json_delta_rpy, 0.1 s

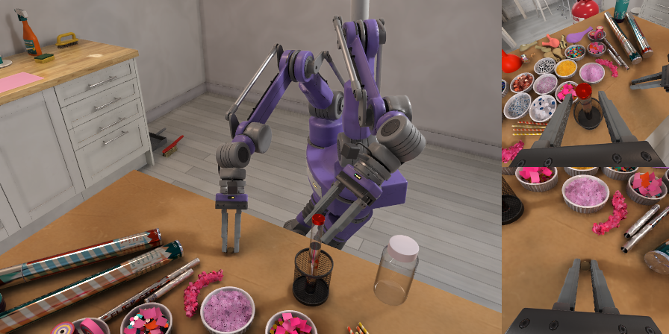R 385 480 14, 10 61 -79, 99 -16 0, 19. L 210 626 196, 69 26 -67, 35 -94 -1, 48. Camera 401 1168 712, -9 -83 -55, -99 11 -1

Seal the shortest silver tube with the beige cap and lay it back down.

{"right": {"grip": 0.00}}
